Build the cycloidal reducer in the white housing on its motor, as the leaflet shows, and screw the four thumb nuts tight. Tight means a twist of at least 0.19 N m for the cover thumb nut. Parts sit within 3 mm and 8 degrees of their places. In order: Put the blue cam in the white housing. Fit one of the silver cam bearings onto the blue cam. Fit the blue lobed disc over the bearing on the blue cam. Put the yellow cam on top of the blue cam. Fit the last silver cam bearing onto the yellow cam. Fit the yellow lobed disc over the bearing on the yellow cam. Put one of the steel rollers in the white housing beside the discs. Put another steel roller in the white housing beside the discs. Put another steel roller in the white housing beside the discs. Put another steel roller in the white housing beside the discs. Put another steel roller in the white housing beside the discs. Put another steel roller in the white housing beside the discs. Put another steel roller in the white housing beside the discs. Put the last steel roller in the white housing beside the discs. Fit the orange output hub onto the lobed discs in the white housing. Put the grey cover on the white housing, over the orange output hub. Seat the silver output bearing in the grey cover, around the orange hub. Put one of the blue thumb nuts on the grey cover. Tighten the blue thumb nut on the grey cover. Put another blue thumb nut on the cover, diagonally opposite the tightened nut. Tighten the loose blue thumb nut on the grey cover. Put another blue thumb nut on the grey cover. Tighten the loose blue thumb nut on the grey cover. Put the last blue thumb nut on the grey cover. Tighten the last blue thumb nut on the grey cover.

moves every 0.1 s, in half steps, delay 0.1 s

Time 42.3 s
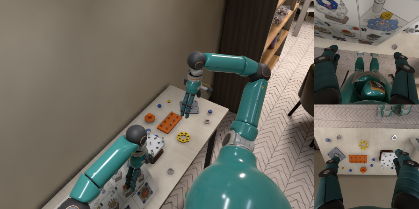C543 R538695461500600501447501415126t500425646i512574647m488574647e608662469 L480721388500600501553499585126t500575645i512426647m488426647e438677329

hold
R500494500 L500494500
R503480499e502484501 L500480500e502496504
R504462498501500503500e506464497 L503462499501500503500e504486505
R503450499e511444488 L503448499e509470500
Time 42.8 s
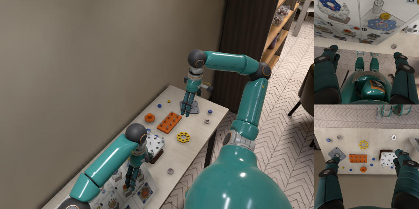C543 R538690461499600501447500415126t500425646i512574647m488574647e609658469 L480716388499600501553499585126t500575645i512426647m488426647e438675330

R504442498502500501500e510432478 L503442499502500501500e511462497
R502446497e511432476 L500448500e512460495
R501458498e512438479 L500458500e513462494
R500464500e512438479 L501462498e515462490
